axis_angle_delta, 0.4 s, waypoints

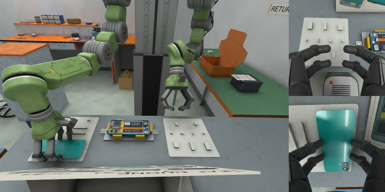R 573 -352 19, 0 0 -100, 100 1 0, 57, tips 18 -36 140, 18 37 140, -18 37 140, -18 -38 140. L 436 72 76, 62 0 -79, 0 -100 0, 24, tips 19 20 131, 18 -20 131, -18 -20 131, -18 20 131. Base. Camera 861 -71 440, -82 2 -57, 0 100 3

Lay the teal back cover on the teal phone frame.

right position: -0.1 0.0 0.6; rotation: 0.31 0.81 0.49 0.1; gripper: 4.2; thumb: 0.0 0.4 -0.1; index: 0.0 -0.8 -0.1; middle: 0.0 -0.8 -0.1; ring: 0.0 0.9 -0.1
left position: 0.0 0.0 0.0; gripper: 2.4; thumb: 0.0 0.0 0.0; index: 0.0 0.0 0.0; middle: 0.0 0.0 0.0; ring: 0.0 0.0 0.0
base: 0.0 0.0 0.0
